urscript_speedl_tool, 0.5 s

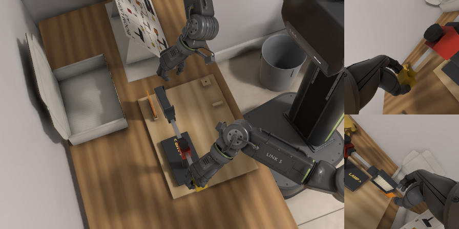R -73 1031 670, -3 100 8, -94 0 -35, 22, tips 13 22 104, 20 57 105, 5 57 105, -9 34 55, -18 33 50. L -4 1104 352, -8 95 -30, 91 19 37, 30, tips 12 -16 104, 20 -59 105, 5 -59 105, -8 -36 47, -19 -35 42. Base. Camera 1289, -6 89 46, 100 7 0

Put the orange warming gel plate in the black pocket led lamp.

speedl(in_tool([-0.075, 0.148, 0.194, 0.00, 0.66, 0.03]), a=5) # right
rq_move(190) # right
set_thumb([0.000, -0.002, 0.002]) # right
set_index([0.000, 0.000, 0.001]) # right
set_middle([0.000, 0.002, 0.001]) # right
set_ring([0.001, 0.000, 0.001]) # right
set_little([0.000, 0.000, 0.003]) # right
speedl(in_tool([0.003, -0.002, 0.000, 0.00, 0.00, 0.00]), a=5) # left
rq_move(208) # left
set_thumb([0.000, 0.000, 0.000]) # left
set_index([0.000, 0.000, 0.000]) # left
set_middle([0.000, 0.000, 0.000]) # left
set_ring([0.000, 0.000, 0.000]) # left
set_little([0.000, 0.000, 0.000]) # left
set_base([0.000, 0.000, 0.000])
